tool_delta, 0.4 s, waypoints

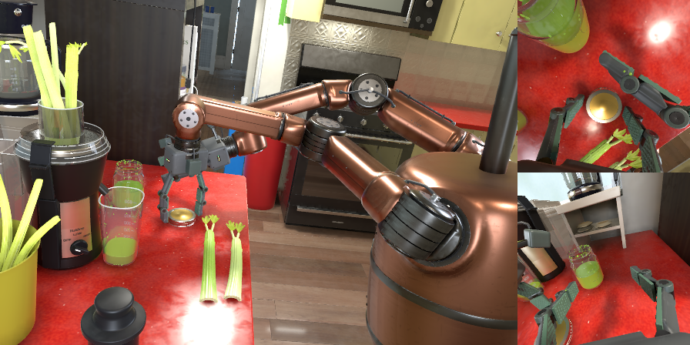R -198 481 1063, -89 38 -27, -29 0 96, 112. L -124 542 947, 1 100 0, 81 -1 58, 87. Camera 569, 6 39 92, 99 -15 0

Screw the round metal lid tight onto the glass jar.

R500500499500500500500 L500500502501500499477
